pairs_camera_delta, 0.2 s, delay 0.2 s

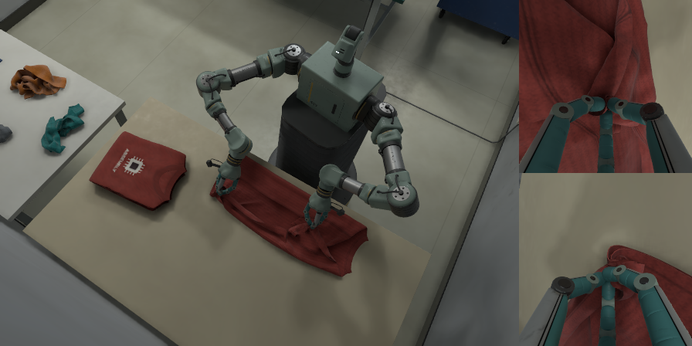R -159 80 1598, -36 82 46, 41 -30 86, 2, tips 0 -8 145, 12 -3 144, -2 6 143. L 215 206 1536, -20 84 51, -11 49 -86, 6, tips 0 12 145, 10 -4 144, -9 -4 144. Base. Camera 1506, 2 -44 -90

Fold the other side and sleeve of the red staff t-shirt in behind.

R: position x=-4 y=-5 z=+2 rotation rx=+1.6 ry=+0.8 rz=-0.3 grip=+30 thumb thumb_x=+0 thumb_y=-15 thumb_z=+2 index index_x=+9 index_y=+15 index_z=+3 middle middle_x=-18 middle_y=+6 middle_z=+3 | L: position x=+6 y=+0 z=-1 rotation rx=+2.2 ry=+1.7 rz=+0.7 grip=+29 thumb thumb_x=+0 thumb_y=+13 thumb_z=+2 index index_x=+12 index_y=-9 index_z=+2 middle middle_x=-13 middle_y=-9 middle_z=+2 | base forward=+0 left=+0 turn_left=+0.0
